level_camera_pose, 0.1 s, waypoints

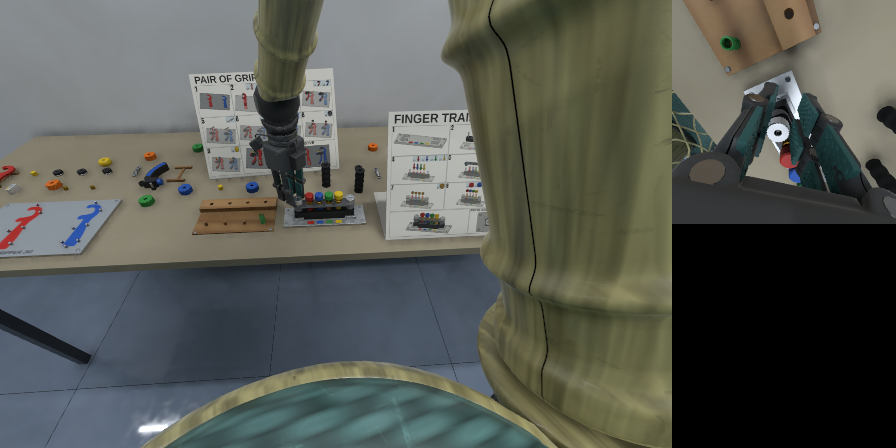R -116 432 530, -1 100 1, 60 0 80, 24. Base. Head -17 46. Camera 512, 0 72 70, 100 0 0
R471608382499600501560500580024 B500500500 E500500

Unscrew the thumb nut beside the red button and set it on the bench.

R470608380499600500514500599021 E504500
